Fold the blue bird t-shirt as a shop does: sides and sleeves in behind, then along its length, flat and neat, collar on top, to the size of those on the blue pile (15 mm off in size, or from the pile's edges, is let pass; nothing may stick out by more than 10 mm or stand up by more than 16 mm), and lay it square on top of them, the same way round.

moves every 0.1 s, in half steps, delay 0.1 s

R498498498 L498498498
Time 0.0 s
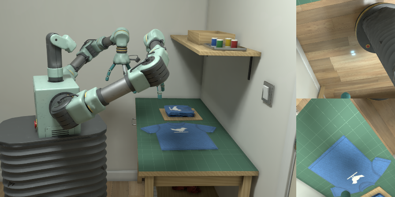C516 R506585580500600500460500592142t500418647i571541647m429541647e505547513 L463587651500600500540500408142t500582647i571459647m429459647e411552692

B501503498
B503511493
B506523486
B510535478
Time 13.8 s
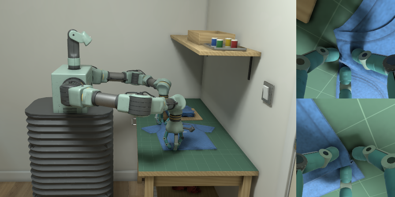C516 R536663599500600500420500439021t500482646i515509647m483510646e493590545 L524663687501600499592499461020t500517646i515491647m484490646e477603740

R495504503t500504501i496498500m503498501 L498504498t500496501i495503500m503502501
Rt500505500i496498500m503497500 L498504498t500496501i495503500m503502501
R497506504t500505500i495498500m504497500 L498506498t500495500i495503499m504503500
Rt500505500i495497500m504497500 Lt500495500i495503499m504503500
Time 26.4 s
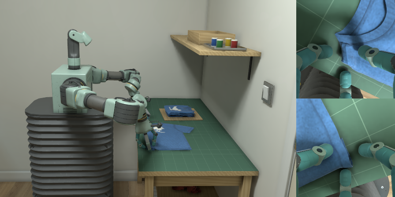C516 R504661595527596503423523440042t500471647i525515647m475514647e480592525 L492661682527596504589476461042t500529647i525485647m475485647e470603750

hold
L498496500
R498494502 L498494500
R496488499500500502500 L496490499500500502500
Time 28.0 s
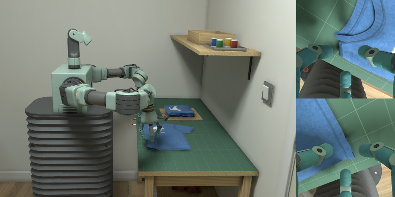C516 R507649595513599501421511440042t500471647i525515647m475515647e482583527 L495649683513599502592488462042t500529647i525485647m475485647e470595750

hold
hold
R510496501 L510496503
R522494503500500502500 L522494505500500502500
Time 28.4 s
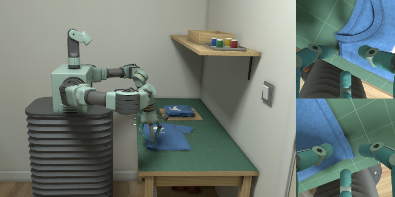C516 R507649595513599501421511440042t500471647i525515647m475515647e482582527 L496649683514599502592488462042t500529647i525485647m475485647e470595750

R542490504499500504500 L541490508499500504500
R556486506499500506500 L557488510499500506500
R568484507499500508500 L569486512499500506500
R572484508499500508500 L573486512499500508500
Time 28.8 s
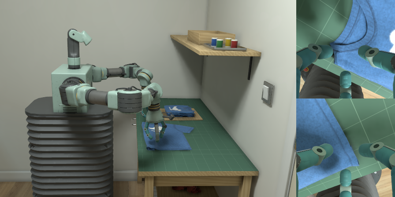C516 R516648596510600501421508440042t500471647i525515647m475515647e484581531 L505648685510599501592491462042t500529647i525485647m475485647e471593749

R574484508499500508500 L573484512499500508500
R572484508499500506500 L573484512499500508500
R572484508499500506500 L575484512499500506500
R572484508499500506500 L575484512499500506500
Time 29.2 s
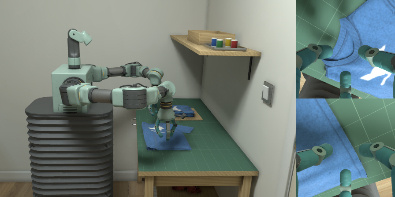C516 R529646598505600500421504439042t500471647i525515647m475515647e488580538 L518646687505600501592496462042t500529647i525485647m475485647e475590744

R572484508501500506500 L573484512499500506500
R568484507499500506500 L569484512499500506500
R555486508499500504500 L555486510499500504500
R540488505499500504500 L541488508499500504500
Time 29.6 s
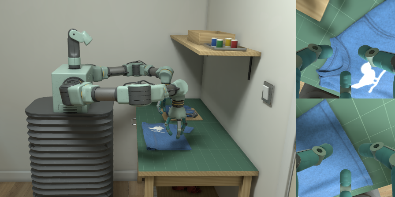C516 R541643599501600500420501440042t500471647i525515647m475515647e493578547 L530643689501600500592499462042t500529647i525485647m475485647e479587738

R522492503 L522494505
hold
L500496500
hold
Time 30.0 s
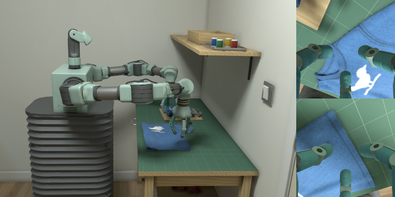C516 R544643599500600500420500439042t500471647i525515647m475515647e494578549 L533643689500600500592500462042t500529647i525485647m475485647e480586736

hold
R498508500 L498508500
R498518500 L498518498
R498534500 L498534498
R498542498 L498542498
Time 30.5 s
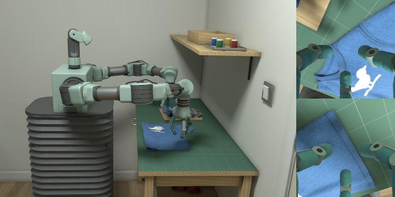C516 R544645599500600500420500439042t500471647i525515647m475515647e494579549 L533645689500600500592500462042t500529647i525485647m475485647e480588736

R496550497 L496550499
R496550497 L496550499500502498500
R496552497 L496550499
R496548497 L498548500
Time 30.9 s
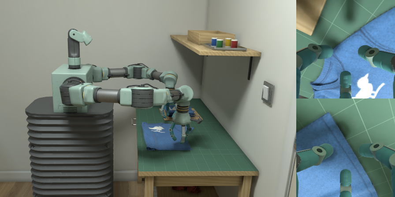C516 R544654599500600500420500439042t500471647i525515647m475515647e494585549 L533653689500600500592500461042t500529647i525485647m475485647e480594736

R496542497498500498500 L498542500
R496532499 L498534498e501532494
R496520499
R496508499500500500500 L498508500
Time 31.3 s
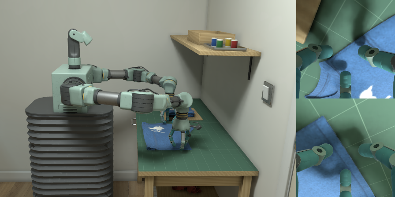C516 R544661599500600500420500439042t500471647i525515647m475515647e495589549 L533661689501600500592499461042t500529647i525485647m475485647e480599736

R498498500
hold
hold
hold
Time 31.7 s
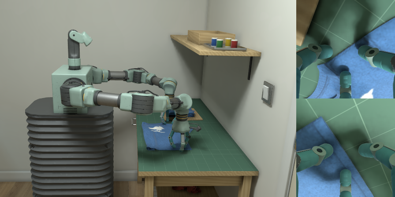C516 R544662599500600500420500439042t500471647i525515647m475515647e495589549 L533662689501600500592499461042t500529647i525485647m475485647e480599736

R498500500 L498500500
R498502500 L496502499
R498506500 L496506499
R498506500 L496506499
R498506500 L498506502
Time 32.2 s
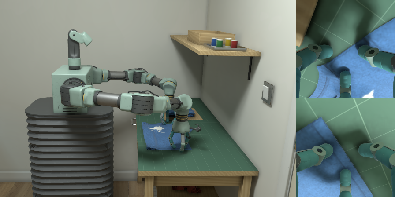C516 R544662599500600500420500439042t500471647i525515647m475515647e495590549 L533663689501600500592499461042t500529647i525485647m475486646e480599736

R498508500 L498506502
R498506500
hold
Rm500499500
hold
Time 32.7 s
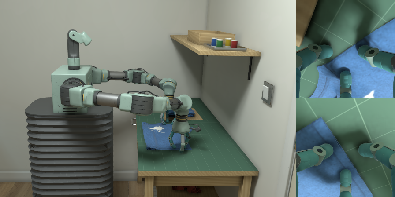C516 R544663599500600500420500439042t500472646i525515647m475514646e495590549 L533663689501600500592499461041t500529646i525485647m475486646e480600736

Rt500499500
Lt500501500
hold
Rt500504500i496498500m503498500 Lt500496500i496502500m503501501
R498504502 L500504500i495503500m504502501
Rt500504500i496497500m504498500 L500504498t500495500
R495506503t500504500i496497500 Lt500495500i495503500m504502500
Rt500504500i496497500m503498501 L498504498t500495500i495503500m504503500
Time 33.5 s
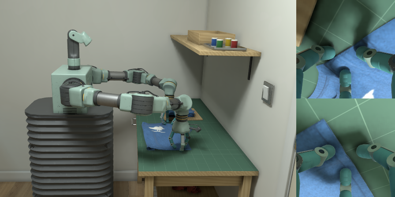C516 R544663599500600500420500439034t500475646i522512647m478513646e495590549 L533663688500600500592499461033t500524646i521488647m479487646e480600735

R495504503t500504500i496498500m503498501 L498504498t500495500i495503500
R497504504t500504501i495498500m503498501 L499504496t500495500i495503499m503503500
R497506504t500504500i495498500m503497500 Lt500495500i495503499m503502500
R497506504t500504500i495497500m503497500 L498504498t500496500i495503500m503502501
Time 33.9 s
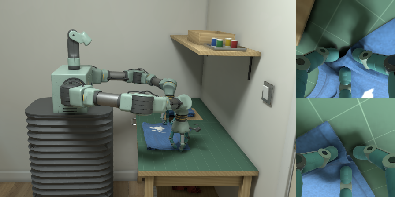C516 R544663600500600500420500439024t500480647i517510647m482511646e495590550 L533663688501600500592499461021t500518646i515491647m483490646e480600735

R495504503t500505500i495497500m503497500 L498504498t500496500m503502501
Ri495497500m503498501 L499504496t500496500i496502500
R495504503t500504501i495497500m503498501 Lt500496501i495503500m503503501
Rt500504501i495497500m503498501 L498504498t500496500m503503500
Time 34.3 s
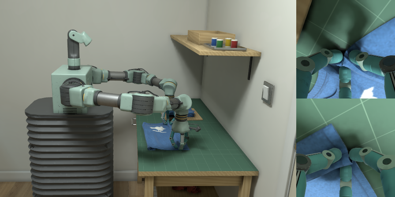C516 R543663600501600500420500439013t500486646i511507647m486509646e495590550 L533663687501600500592499461012t500513646i511494647m487491646e480600734

R498506502t500505500i495497499m504497500 Lt500495500i495503499m503503500
Rt500505500i495497499m504497500 Lt500495500i494503499m504503500
R498506500t500506500i494497500m504497500 Lt500495500
Rt500501500m504497500 L496504499t500500499i494504499m504503500
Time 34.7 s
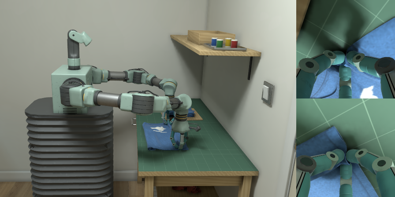C516 R543662601501600500420501439005t500490648i508505648m489507647e495590550 L533662687501600500592499461005t500510648i508495648m489493647e480600734

R496506499t500500499i493496499m505496500 Lt500498499i497502498m501501499
R496506499t500504498i495496497m502498498 Lt500487494i485509490m513508492
Rt500514494i484490489m514492491 Lt500478488i474515480m524514483
R498504500t500523487i473485478m524486481 Lt500472482i467520470m531518474
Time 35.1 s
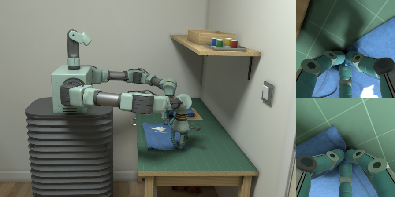C516 R543662601501600500420500439003t500490647i506504649m491506647e495590551 L533663687501600500592499461003t500508647i507495648m491494646e481600734

Rt500528482i467480469m531482474
hold
Li468520471
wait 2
R492498497 L494498501
R488492496500500502500 L488492500502500502500
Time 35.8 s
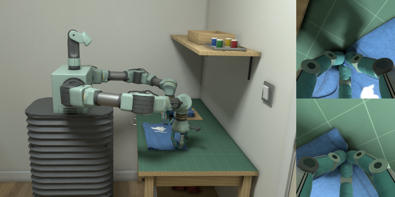C516 R543662601500600500420500439001t500492647i505505648m492506647e495590550 L533662687501600500592499461002t500508647i507495648m491494646e480600734

R480482495499500504500 L482484500501500504500
R476472497499500506500 L476472499499500506500
R470462496499500506500 L470462498499498506500
R466456495499500506500 L466456497499498508500
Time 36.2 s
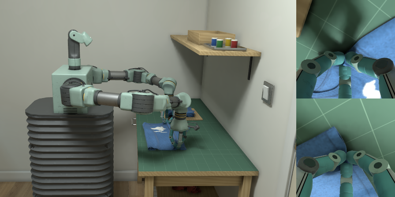C516 R539658600497600499420498439001t500492647i505505648m492506647e494588549 L529658686498600500592502461002t500508647i507495648m491494646e480597736

R462454495499500508500 L462454495499500508500
R462454495499500508500 L462454495499500508500
R460456495499500508500 L462454495499500508500
R462456495499500508500 L462454497499500510500
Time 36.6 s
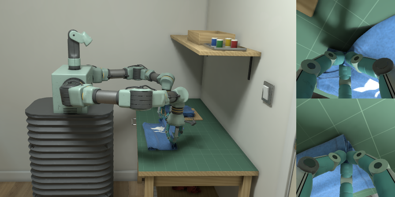C516 R534652599494600499421494439001t500492647i505505648m492506647e493583546 L524652686494600499592506461002t500508647i507495648m491494646e479593738

R460456497499500508500 L462456497499500510500
R460456495499500508500 L460456497499500508500
R460456495499500508500 L460458495499500508500
R460456495499500508500 L460456495499500508500
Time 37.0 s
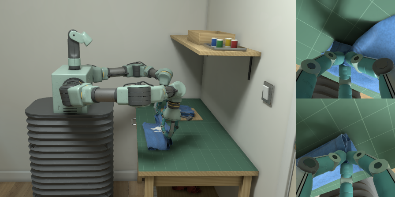C516 R527644598489599498421490439001t500492647i505505648m492506647e491578543 L517644685489599499592510461002t500508647i507495648m491494646e478588739

R460458497499500510500 L460458495499500510500
R460460497499500510500 L460458497499500508500
R460460495499500510500 L460460497499500508500
R462460495499500508500 L462462497499500508500
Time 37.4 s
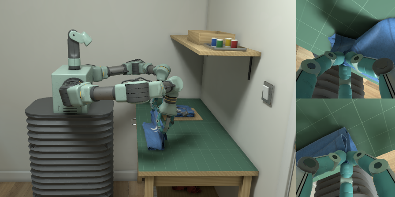C516 R521638597484599498422486439001t500492647i505505648m492506647e489574541 L511638684484599498591514461002t500508647i507495648m491494646e477585741

R464464495499500506500 L464464495499500508500
R468470498499500506500 L468470496499500506500
R474476498499500506500 L474476496499500506500
R482482500 L482482498
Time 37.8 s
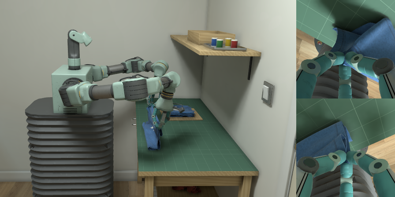C516 R515633597480598497422483440001t500492647i505505648m492506647e488571540 L505633683480598498591517461002t500508647i507495648m491494646e476582742

R488488498 L488488498
hold
hold
L498498500
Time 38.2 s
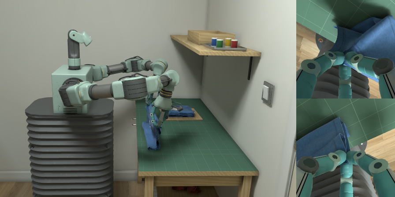C516 R514631596479598497422482440001t500492647i505505648m492506647e487570539 L504631683479598497590518461002t500508647i507495648m491494646e476581742

hold
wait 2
R494494499500500498500 L492494499500500498500
R488488498501500496500 L486488498501500496500
R480480497501500492500 L480480499501500492500
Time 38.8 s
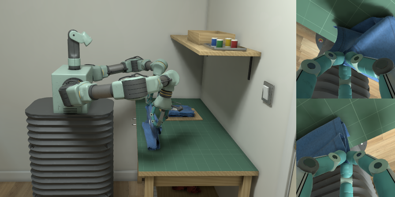C516 R513630596481598497422483440001t500492647i505505648m492506647e487570539 L503631683480598498591517461002t500508647i507495648m491494646e475581742

R474476498501500490500 L474476498501500490500
R470474498502500488500 L472472498502500488500
R470472498502500488500 L470472496502500488500
R470472496501500490500 L472472496501500490500
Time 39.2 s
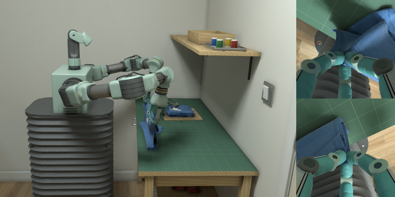C516 R509627596486599498421488439001t500492647i505505648m492506647e484568535 L499627683486599498591512461002t500508647i507495648m491494646e474579744

R472472496501500490500 L472474496501500490500
R474478496501500492500 L476476497501500492500
R480480497501500492500 L480482499501500492500
R486488500 L486488498
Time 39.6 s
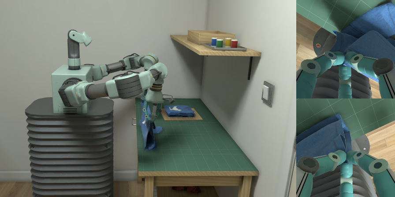C516 R505623595493600499421493439001t500492647i505505648m492506647e481567532 L495623682492600499592507461002t500508647i507495648m491494646e472577746

hold
L496496499
hold
hold
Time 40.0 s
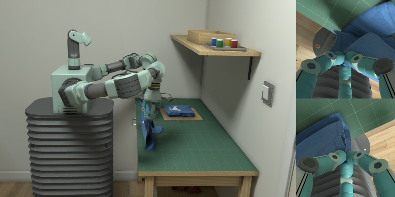C516 R505623595493600499421494439001t500492647i505505648m492506647e481566532 L495623682492600499592507461002t500508647i507495648m491494646e472577746

hold
hold
hold
hold
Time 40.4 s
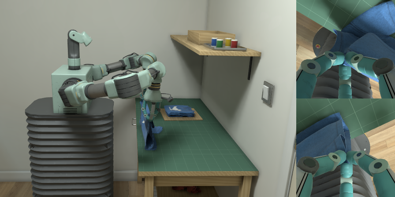C516 R505623595493600499421494439001t500492647i505505648m492506647e481566532 L495623682492600499592507461002t500508647i507495648m491494646e472577746

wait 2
R496496499499500506500 L496498499499500506500
R492496499498500514500 L492498499498500514500
R490496499497500522500 L490498499497500522500
R488498500496500528500 L488498498496500528500
R488498500496502530500 L488498500496500532500
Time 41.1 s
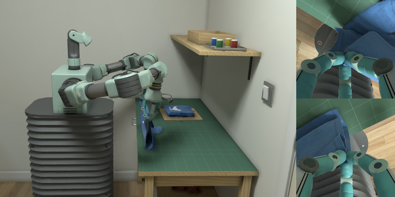C516 R504622595484599498422486439001t500492647i505505648m492506647e482566534 L494623682484599498591514461002t500508647i507495648m491494646e473577745

R486500500496502532500 L486498500496500532500
R488498498496500528500 L486498500496498528500
R490500499497500524500 L490500499497500522500
R506506501498500516500 L506508501500500516500
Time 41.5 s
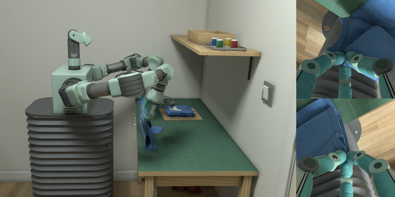C516 R502623595467594496425471440001t500493647i505505648m492506647e485566537 L491622681467594496587529461002t500508647i507495648m491494646e474578743

R524516503499500510500 L524516503501500510500
R540526505499500506500 L540526505499500508500
R548534507499500506500 L548534507499500506500
R548540507 L548540507
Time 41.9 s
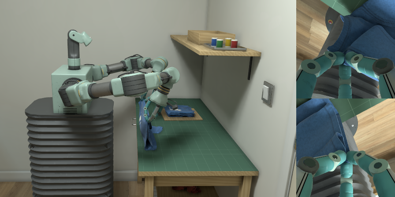C516 R507627596460592495428465440001t500493647i505505648m492506647e488568542 L497627682460591495585535461002t500508647i507494648m491494646e477579740

R546542506 L545544508
R542544506 L541546508
R540548505 L540548505
R538552505 L538552505
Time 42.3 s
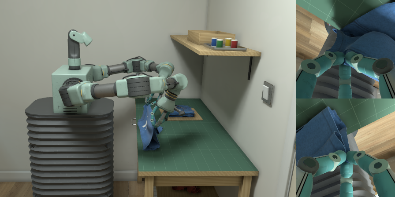C516 R514633597459591495428464440001t500493647i505505648m492506647e492572548 L504634683459591495585536461002t500508647i507494648m491494646e479582737

R536554505 L534552505
R530552504 L530552504
R524546503 L522546505e513534482
R512530502 L514530502
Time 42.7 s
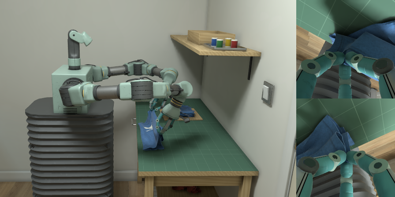C516 R520643597459591495428464440001t500493647i505505648m492506647e495578552 L510643684459591495585536461002t500508647i507494648m491494646e481587733

hold
hold
hold
hold
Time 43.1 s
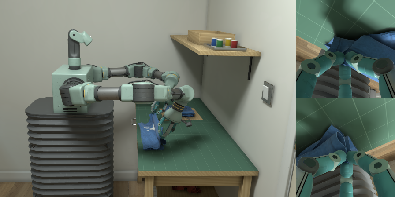C516 R521646598459591495428464440001t500493647i505505648m492506647e495579552 L512646684459591495585536461002t500508647i507494648m491494646e482589733

hold
hold
R504500501 L504500503
R512504502 L512504504
R522510503 L520510503
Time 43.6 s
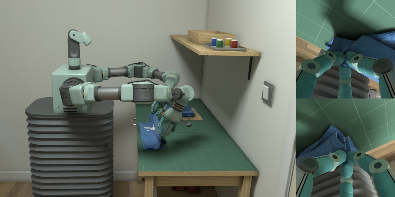C516 R523647598459591495428464441001t500493647i505505648m492506647e495579553 L513647685459591495585536461002t500508647i507494648m491494646e482589732

R528514504 L528516504
R532518504 L530518504
R532520504500500498500 L532520504
R530522504 L530522504500500498500
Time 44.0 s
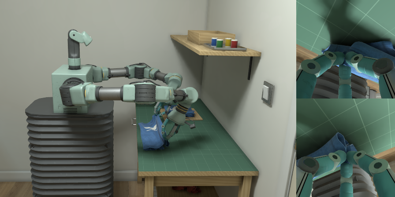C516 R528650598459591495428464440001t500493647i505505648m492506647e497581558 L518650685459591495585536461002t500508647i507494648m491494646e484590729

R528522504501500496500 L528522504
R524520503 L524520503501500496500
R518516502501500496500 L518516502
L510508501
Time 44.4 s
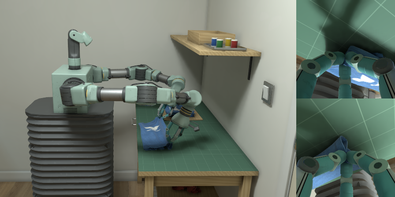C516 R533654599461592495428466440001t500493647i505505648m492506647e499584563 L523654686460592495585535461002t500508647i507494648m491494646e485591725

R502502500
hold
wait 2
R502500500 L502500500
R506502501500500498500 L506504501500500498500
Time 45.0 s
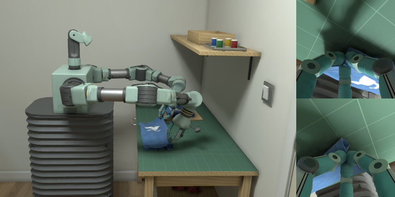C516 R534654599461592495427466440001t500493647i505505648m492506647e499584563 L524654686461592495585534461002t500508647i507494648m491494646e486592724

R512508502501500496500 L512508502501500496500
R516512502 L516512504501500494500
R518514502501500494500 L518514502501500494500
R518514502501500492500 L518516502501500492500
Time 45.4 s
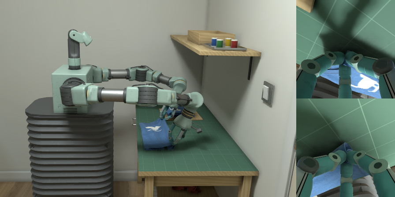C516 R537656599463593495427468440001t500493647i505505648m492506647e499586565 L526656686463593496586532461002t500508647i507494648m491494646e486593723

R516516502501500490500 L516516502501500490500
R516518502502500488500 L516516502502500488500
R512516502501500490500 L512516504501500490500
R508512501501500492500 L508514503501500492500
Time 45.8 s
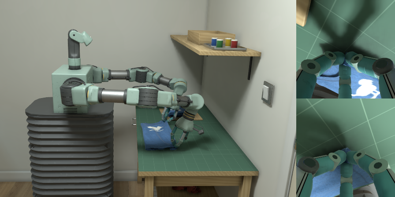C516 R540660600469595496425473440001t500493647i505505648m492506647e499588565 L530660686469595496588528461002t500508647i507494648m491494646e486594722

R504506501 L504508503
R500502500
R498498500498500498500
R496498499
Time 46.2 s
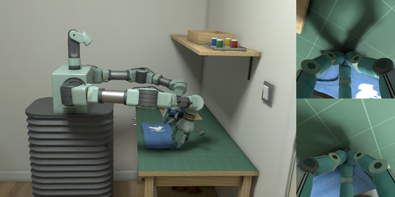C516 R541661600471596496424474440001t500493647i505505648m492506647e499589565 L531661687470595497588526461002t500508647i507494648m491494646e486595722

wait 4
Rt500522485i472482474m526484478 Lt500478486i472518476m525516479
Rt500503494i492493489m508494491 Lt500497495i491507490m508506492
Rt500482499i516507497m486506499 Lt500518499i514493498m487494499
Rt500479500i525512499m479511501 Lt500521500i523488499m479489501
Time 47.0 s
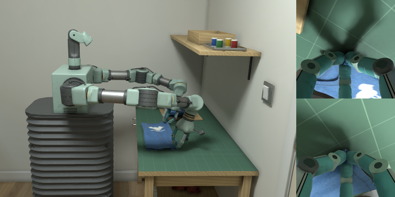C516 R541661600471596496424474440002t500491645i506505646m491506645e499588565 L531661687470595497588526461003t500509646i507495647m491494645e486595722

Rt500472502i527515501m475514503 Lt500527501i526485501m476486502
Rt500484501i517510501m485509501 Lt500515501i517491501m485491502
Rt500493500i506504500m494503500 Li506497500m494497500
Rm500499500 Lt500504501
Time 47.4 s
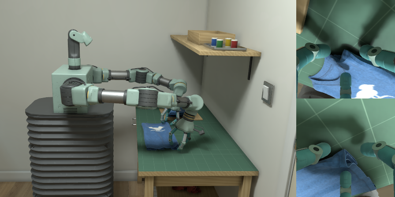C516 R541661600471596496424474440055t500465646i531518646m469518646e499588565 L531661687470595497588526461054t500533646i531482646m469482647e486595722

Rt500500501i499499501m501499501 L498498500m501500500
Lt500504501m501500500
R498496500t500500501m501500500
hold
L498498500
R498496500
L498496500
Lt500503501
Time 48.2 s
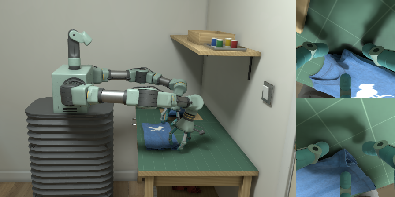C516 R541660600471596496424474440053t500465647i530517647m470517647e499588565 L531660687470595497588526461054t500535647i531483646m470483646e486595722

R496496501
R496494501
R498492500 L498494500
R500490498500500498500 L500490502500500498500
R502484498501500496500 L502484502501500496500t500501500
